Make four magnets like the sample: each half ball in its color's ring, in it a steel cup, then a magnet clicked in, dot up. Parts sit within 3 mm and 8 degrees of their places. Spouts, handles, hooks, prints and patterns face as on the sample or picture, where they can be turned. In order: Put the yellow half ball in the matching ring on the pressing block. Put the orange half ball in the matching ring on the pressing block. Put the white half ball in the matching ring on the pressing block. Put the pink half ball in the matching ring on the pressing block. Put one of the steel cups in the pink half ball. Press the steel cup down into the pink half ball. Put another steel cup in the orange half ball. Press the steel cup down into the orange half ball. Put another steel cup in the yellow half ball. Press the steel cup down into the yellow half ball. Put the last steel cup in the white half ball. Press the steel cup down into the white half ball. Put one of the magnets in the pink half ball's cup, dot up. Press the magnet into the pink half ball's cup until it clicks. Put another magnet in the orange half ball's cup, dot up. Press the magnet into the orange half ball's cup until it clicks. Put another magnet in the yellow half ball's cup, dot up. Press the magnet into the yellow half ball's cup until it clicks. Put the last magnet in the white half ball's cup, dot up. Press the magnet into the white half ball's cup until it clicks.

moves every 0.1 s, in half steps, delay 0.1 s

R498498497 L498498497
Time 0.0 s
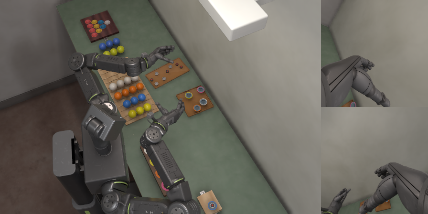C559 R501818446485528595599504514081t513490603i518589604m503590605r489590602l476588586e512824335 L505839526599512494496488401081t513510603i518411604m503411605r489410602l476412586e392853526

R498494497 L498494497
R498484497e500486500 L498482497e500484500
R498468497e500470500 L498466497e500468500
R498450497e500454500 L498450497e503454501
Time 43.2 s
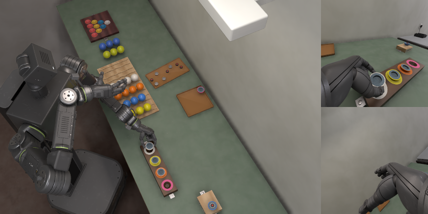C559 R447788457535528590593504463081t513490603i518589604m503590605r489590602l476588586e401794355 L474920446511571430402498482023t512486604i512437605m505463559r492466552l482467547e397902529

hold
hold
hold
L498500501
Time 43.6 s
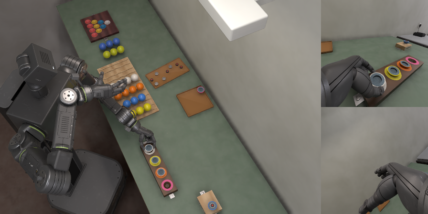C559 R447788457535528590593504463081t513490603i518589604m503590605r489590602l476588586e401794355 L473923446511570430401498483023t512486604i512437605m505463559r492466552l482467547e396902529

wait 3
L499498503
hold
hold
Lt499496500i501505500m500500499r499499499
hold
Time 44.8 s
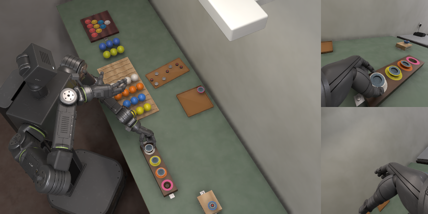C559 R447788457535528590593504463081t513490603i518589604m503590605r489590602l476588586e401794355 L474923446511570430401498483024t511486604i513437606m505463558r491466551l482467547e396902529

L497508499
L497506499
Lt501497500i500503500
Lt500499500i500501500
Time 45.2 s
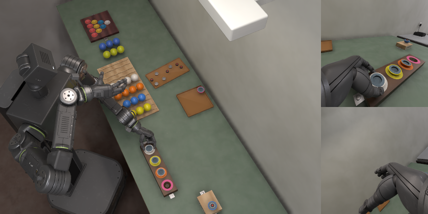C559 R447788457535528590593504463081t513490603i518589604m503590605r489590602l476588586e401794355 L474924446511570430401498483024t511486604i513437606m505463558r491466551l482467547e395902529

Lt500501500i500499500
Lt499502500
Lt499502500i500498500
Lt500503500i500498500
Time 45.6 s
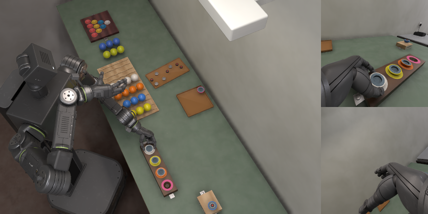C559 R447788457535528590593504463081t513490603i518589604m503590605r489590602l476588586e401794355 L474925446511570430401498483026t511488604i513436606m505463558r491466551l482467547e395902529

Lt500506500i500494500m500500501r500500501
Lt501508500i500491500m500500502r500500502l500500501
Lt501506500m500500503r500501502
Lt501503500m500500503r500501502l500501502
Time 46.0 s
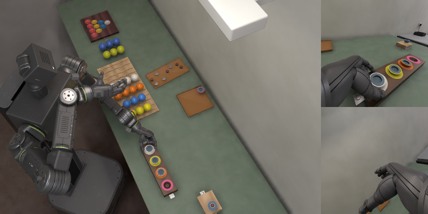C559 R447788457535528590593504463081t513490603i518589604m503590605r489590602l476588586e401794355 L474925446511570430401498483036t512494605i512428606m505464559r491466553l482467547e395902529

Lr500500502l500500501
Lr500500502l500500501
L498498501m500500501l501500501
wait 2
L497484499
L496472501
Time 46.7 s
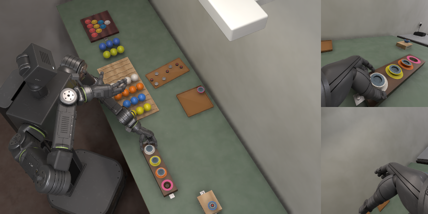C559 R447788457535528590593504463081t513490603i518589604m503590605r489590602l476588586e401794355 L474925446511570430401498483039t512496605i512426606m505464562r491466555l482467550e395902529

L485472503
L471480507
L456490513
L445494515
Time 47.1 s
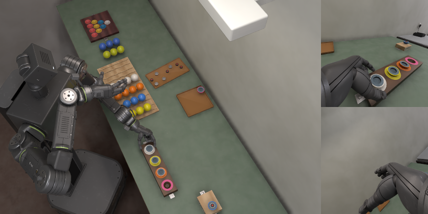C559 R447788457535528590593504463081t513490603i518589604m503590605r489590602l476588586e401794355 L471921447511570430402498483039t512496605i512426606m505464562r491466555l482467550e394902529

L451500514
L463506510
L477508506
L489508502
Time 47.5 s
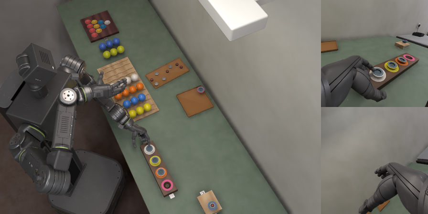C559 R447788457535528590593504463081t513490603i518589604m503590605r489590602l476588586e401794355 L464921449511570430402498483039t512496605i512426606m505464562r491466555l482467550e388901532

hold
hold
hold
hold
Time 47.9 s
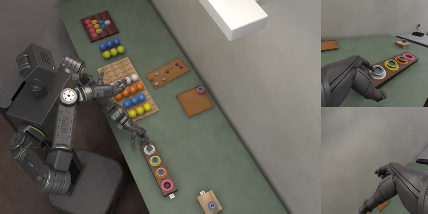C559 R447788457535528590593504463081t513490603i518589604m503590605r489590602l476588586e401794355 L464922449511570430402498483039t512496605i513426606m505464562r491466555l482467550e386901532

L502480506e511496509
L508464516500498500500e517494515
L532460544500490500500e522490526
L554472572500482500500e520486533
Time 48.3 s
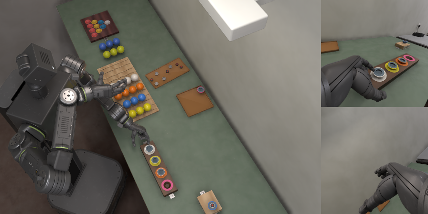C559 R447788457535528590593504463081t513490603i518589604m503590605r489590602l476588586e401794355 L465919450511570430402498482039t512496605i513426606m505464562r491466555l482467550e387901533

L572484596502474499500e515486533
L581494609502466499500e512486528
L585498614502462499500
L587500617502458499500
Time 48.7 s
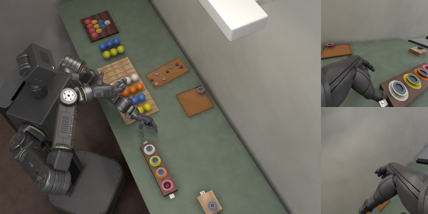C559 R447788457535528590593504463081t513490603i518589604m503590605r489590602l476588586e401794355 L476917465521571432405498469039t512496605i513426606m505464562r491466555l482467550e390898538

L587500617502454499500
L586500616502452499500
L586502616500450500500e519510482
L586502616502450499500e529510478
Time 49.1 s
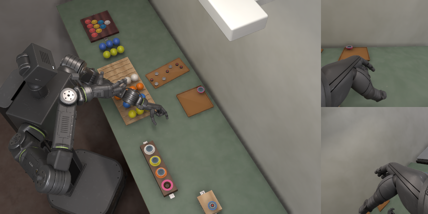C559 R447788457535528590593504463081t513490603i518589604m503590605r489590602l476588586e401794355 L491917484536571439415498447039t512496605i513426606m505464562r491466555l482467550e392898539

L587500617501450497500e536510475
L587500617502450499500e544510472
L586502616502450499500e553508471
L587500615502452499500e562504470
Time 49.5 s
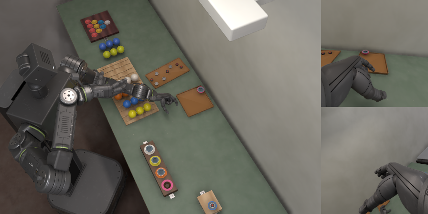C559 R447788457535528590593504463081t513490603i518589604m503590605r489590602l476588586e401794355 L505917503551571451432499427039t512496605i513426606m505464562r491466555l482467550e397899536

L587502615502454499500e569498473
L586502613502456499500e574494477
L583502608502462499500
L578502601502466499500
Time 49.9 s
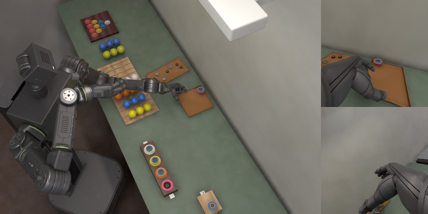C559 R447788457535528590593504463081t513490603i518589604m503590605r489590602l476588586e401794355 L520918521562571465452499412039t512496605i513426606m505464562r491466555l482467550e407899533

L567504588502474499500
L555506574500482500500
L543506556500488500500
L531506542
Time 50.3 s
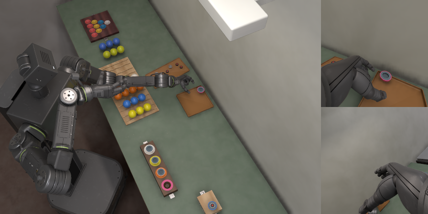C559 R447788457535528590593504463081t513490603i518589604m503590605r489590602l476588586e401794355 L531919536566571474464499407039t512496605i513426606m505464562r491466555l482467550e417897531

L518502526
hold
L502498503
hold
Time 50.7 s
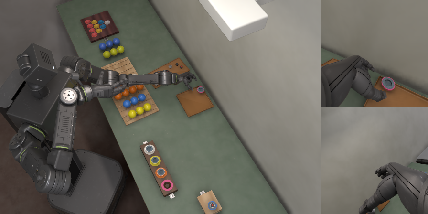C559 R447788457535528590593504463081t513490603i518589604m503590605r489590602l476588586e401794355 L534920540566571475466499406039t512496605i513426606m505464562r491466555l482467550e421895531

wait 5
L496496498
hold
hold
L496498498
hold
hold
L511500495
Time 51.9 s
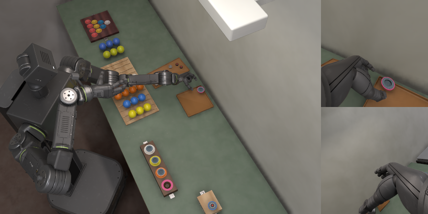C559 R447788457535528590593504463081t513490603i518589604m503590605r489590602l476588586e401794355 L534919540566571475466499406039t512496605i513426606m505464562r491466555l482467550e421895531

L524502489
L541508482e544484482
L549514479e552480477
L542522484e545482477
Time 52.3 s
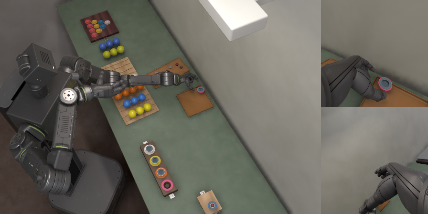C559 R447788457535528590593504463081t513490603i518589604m503590605r489590602l476588586e401794355 L538920539566571475466499406039t512496605i513426606m505464562r491466555l482467550e425894529

L528528488
L513530494
L502526496
L499520498
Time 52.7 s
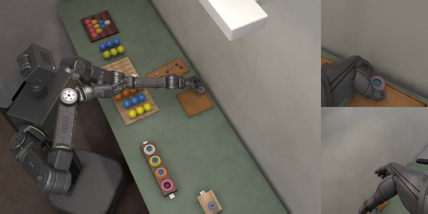C559 R447788457535528590593504463081t513490603i518589604m503590605r489590602l476588586e401794355 L543925537566571475466499406039t512496605i513426606m505464562r491466555l482467550e430892526

L497514499
hold
hold
L497500499
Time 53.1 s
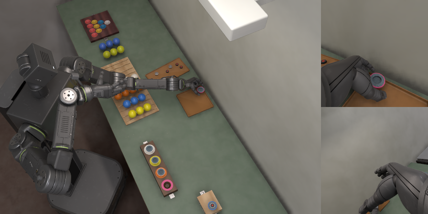C559 R447788457535528590593504463081t513490603i518589604m503590605r489590602l476588586e401794355 L544928536566571475466499406039t512496605i513426606m505464562r491466555l482467550e431892525

Lt500498500i500501500
Lt500496500i500503500
Lt500496500
Lt500496500i500503500
Lt500496500i500503500
Li500503500
Lt500496500i500503500
Lt500496500i500504500
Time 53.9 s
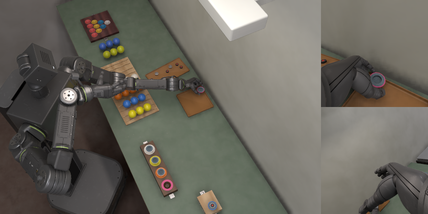C559 R447788457535528590593504463081t513490603i518589604m503590605r489590602l476588586e401794355 L544928537566571475466499406030t512489605i513431606m505464562r491466555l482467550e431892525

Lt500496500i500505500
Lt500496500i500505500
Lt500496500i500506500
Lt500499500i500502500
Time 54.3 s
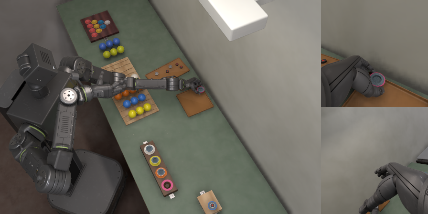C559 R447788457535528590593504463081t513490603i518589604m503590605r489590602l476588586e401794355 L544928537566571475466499406024t513486605i513435606m505464562r491466555l482467550e431892525

Lt500497499i500504499m500500499r500500499l500500499
Lm500500498r500500498
Lt500494499i500506499m500500497l500500498
Lr500500498
Lm500500498l500499499
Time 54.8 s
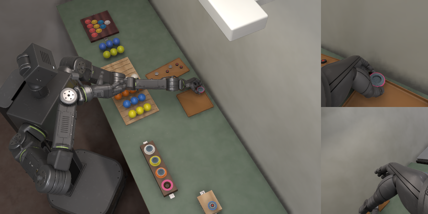C559 R447788457535528590593504463081t513490603i518589604m503590605r489590602l476588586e401794355 L544928537566571475466499406023t512485604i512437605m505464560r491466554l482467548e431892525

Lt501495500r500499498l500499499
hold
hold
L497492499
L497484499
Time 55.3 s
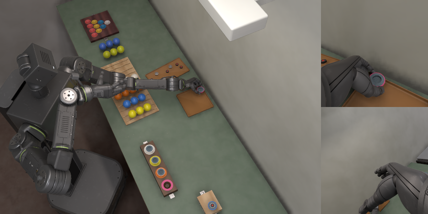C559 R447788457535528590593504463081t513490603i518589604m503590605r489590602l476588586e401794355 L544928537566571475466499406023t513485605i512437605m505464559r492466552l482466547e431892525

L497466499
L497448495500502500500
L490428478502508499500
L481420455502516499500
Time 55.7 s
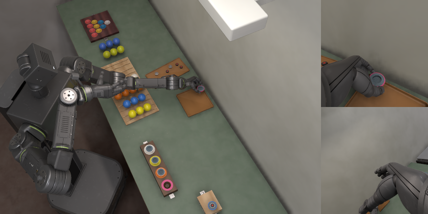C559 R447788457535528590593504463081t513490603i518589604m503590605r489590602l476588586e401794355 L544924536566571475466499406023t513485605i512437605m505464559r492466552l482466547e430892526

L471434421502522499500
L461460393500528500500t499495499e471516500
L455480373500530500500e468520492
L452494366502534499500
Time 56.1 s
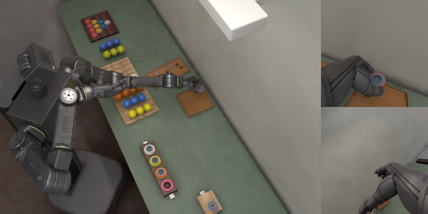C559 R447788457535528590593504463081t513490603i518589604m503590605r489590602l476588586e401794355 L540914526564571469457500410023t513485605i512437605m505464558r492466552l482466547e427893527

L450498362502536499500
L450500362499538498500
L450500362499540498500
L453502363499542498500e484510487
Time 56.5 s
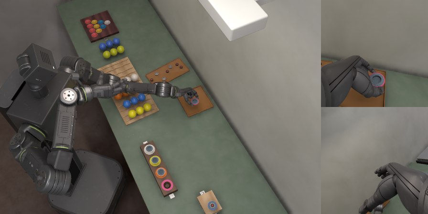C559 R447788457535528590593504463081t513490603i518589604m503590605r489590602l476588586e401794355 L533913505557571459441501419023t512485604i512437605m505464558r492466552l482466547e422897525

L452502361502542499500e492506488
L453502363502544499500
L453502363500544500500
L453500363500544500500
